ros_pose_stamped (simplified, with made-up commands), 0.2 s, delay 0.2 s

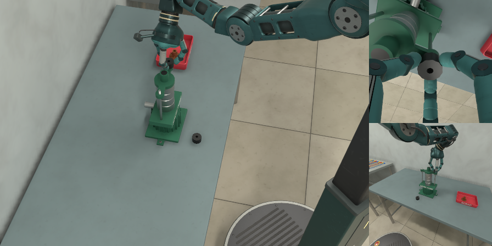R 563 183 256, 0 0 -100, 59 -81 0, 28, tips 0 -22 153, 19 11 153, -20 12 153. Base. Camera -369 773 1363, 50 -35 -79, -57 -82 0
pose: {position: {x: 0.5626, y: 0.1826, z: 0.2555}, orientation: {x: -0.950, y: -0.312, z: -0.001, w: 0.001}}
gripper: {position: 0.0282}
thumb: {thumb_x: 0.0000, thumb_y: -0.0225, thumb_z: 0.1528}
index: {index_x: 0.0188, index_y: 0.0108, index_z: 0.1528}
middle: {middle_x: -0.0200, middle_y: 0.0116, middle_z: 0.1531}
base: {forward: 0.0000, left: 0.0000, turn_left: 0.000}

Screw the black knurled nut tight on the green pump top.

pose: {position: {x: 0.5625, y: 0.1817, z: 0.2548}, orientation: {x: -0.992, y: 0.122, z: 0.000, w: -0.001}}
gripper: {position: 0.0093}
thumb: {thumb_x: 0.0000, thumb_y: 0.0089, thumb_z: 0.1331}
index: {index_x: -0.0191, index_y: -0.0107, index_z: 0.1221}
middle: {middle_x: 0.0183, middle_y: -0.0102, middle_z: 0.1222}
